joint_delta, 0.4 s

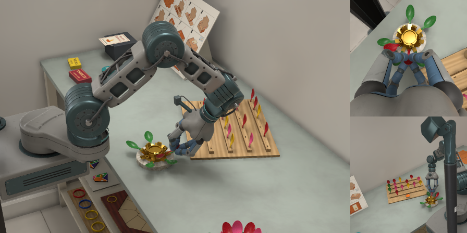R joints 62 -45 42 100 -39 63 18, 434 -111 72, -37 41 -83, 91 1 -40, 8, tips 0 -14 156, 13 0 156, 0 13 156, -14 0 156. Torso joints 586. Base. Camera -285 -1374 1085, 42 74 -53, 88 -48 1

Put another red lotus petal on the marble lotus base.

R525464512490497493511492t500509495i484500491m500483490r515500491 B500500500
